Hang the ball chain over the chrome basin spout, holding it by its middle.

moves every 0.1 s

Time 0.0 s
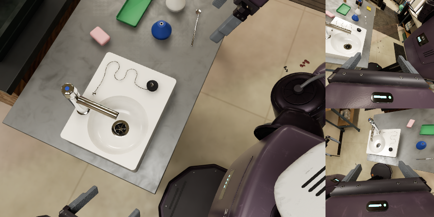C572 R530638345449584480515532594110e632608325 L477668253556552564582460460110e471647140

R501499499500500500460 L501499499
R497502500500500501460e498504508
R491506502501499501460e496509519
R482513505502499502500e490510526 L501500500
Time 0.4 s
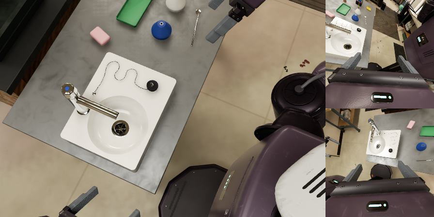C572 R527640345448583480514531594099e631609329 L477667252556552564582460460110e471647140

R474519508503499503460e486508527
R468524509504498503460
R464528509505498504460
R463531508505498504460
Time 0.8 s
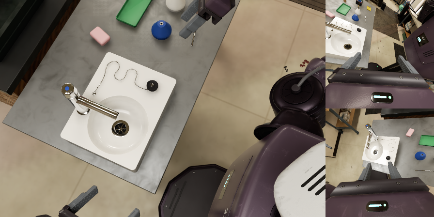C572 R512652350445582483510526596041e625612341 L477668253556552564582460460110e471647140

R465532507505498504473
R466534507505498505500
R467535507505498505500
R468537506505498505500
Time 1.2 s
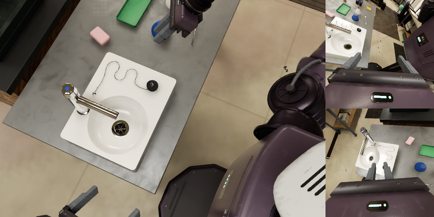C572 R498666352441580486505521598022e615616352 L477668253556552564582460460110e471647140

R470539504505499505500
R472540503506499505500
R474542502506498504500
R477543501505498504500
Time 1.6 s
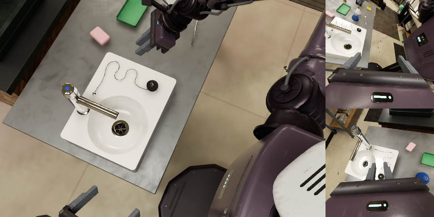C572 R483686354436576490500513599022e604625362 L477668253556552564582460460110e472647140

R478543500505498504500
R480544499505498504500
R482544499504498504500
R483545498504499504500
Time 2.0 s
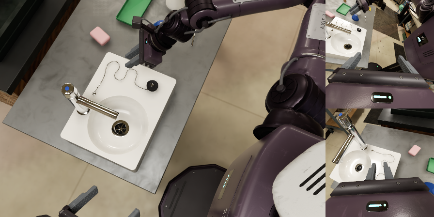C572 R474706354432573493496507600022e596637367 L477668253556552564582460460110e472647140

R485545498504499504500
R487542497504498503500
R490538497504499503500
R493530497503499503500
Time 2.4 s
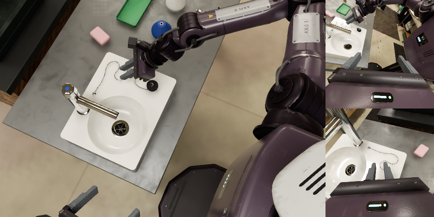C572 R469724352429570495494502600022e590650367 L477668253556552564582460460110e472647140

R496521497502499502500
R499511498
hold
R501500500
hold
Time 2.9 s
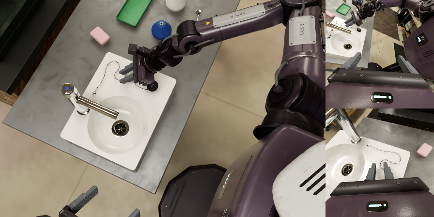C572 R468729352428570495493500600022e588654367 L477668253556552564582460460110e472647140

hold
hold
hold
R501498499
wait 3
R501500499
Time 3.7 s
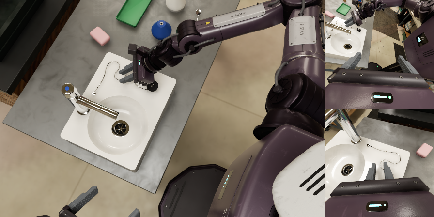C572 R468728352428570495493500600022e588654367 L477668253556552564582460460110e472647140

R499502499501500500500
R498504499
R498504499
R498504498
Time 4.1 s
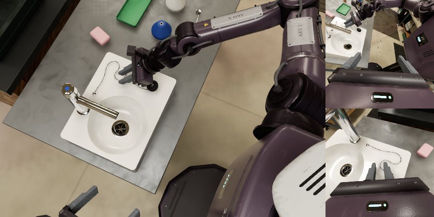C572 R467730352428570496493499600022e587656367 L477668253556552564582460460110e472647140

R498504498
R499503499
R499503499
R500503499
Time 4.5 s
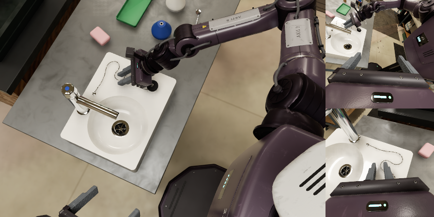C572 R466732351428570496493499600022e586658366 L477667253556552564582460460110e472647140

R501503499
R501503499
R501503499
R501505499
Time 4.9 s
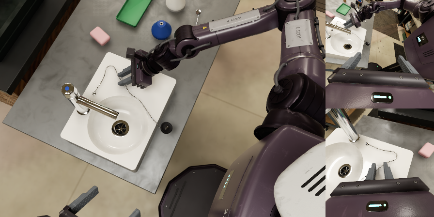C572 R466733351428569496493499600021e586658366 L477667252556552564582460460110e472647140

R500500500500500500500
hold
hold
R501500499
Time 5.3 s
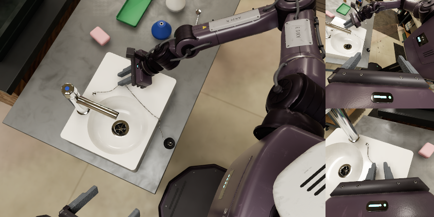C572 R466733351428569495493500600022e586658366 L477668253556552564582460460110e471647140

hold
hold
hold
hold
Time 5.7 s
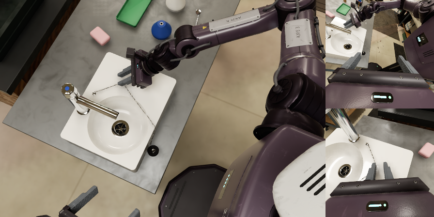C572 R466733351428569496493499600021e586658366 L477667253556552564582460460110e472647140

hold
R501501499500500499479
R501502499
R501503499500500500500
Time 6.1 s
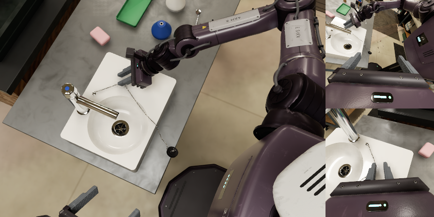C572 R466733351428569496493500600021e586658366 L477667253556552564582460460110e472647140

hold
hold
hold
hold
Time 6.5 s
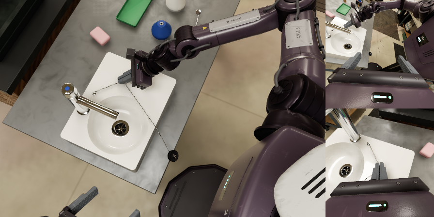C572 R466733351428569495493500600001e586658366 L477668252556552564582460460110e471647140

hold
hold
hold
hold
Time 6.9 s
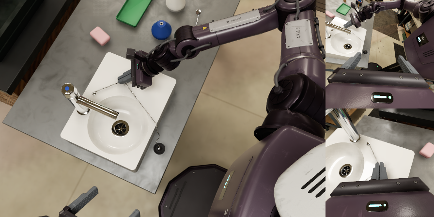C572 R466733351428569495493500600001e586658366 L477668252556552564582460460110e471647140

hold
R500496503
R500488504
R501479504
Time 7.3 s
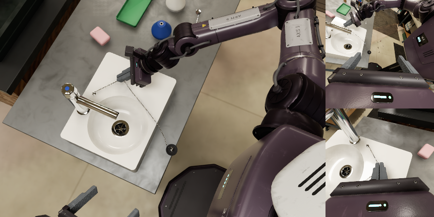C572 R465731351428569495493500600001e586657366 L476668253556552564582460460110e471647140

R502473501
R504470499500500501500
R507468499500499503500
R510467498500498506500
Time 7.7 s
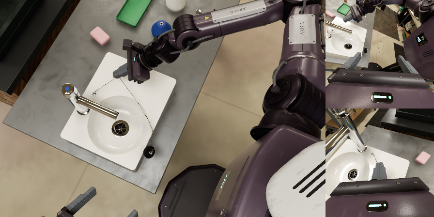C572 R463718349425566493491501600000e588652367 L475668252556552564582460460110e472647140

R514466499501498507500
R518469501501498506500
R520472502501499506500
R515486498
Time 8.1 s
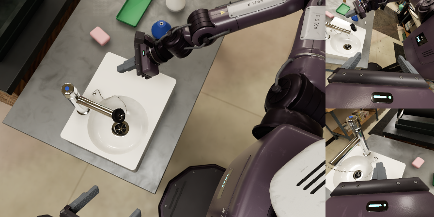C572 R469708349420559491489500599000e595640367 L477667253557552564582460459110e472646140

hold
hold
hold
hold
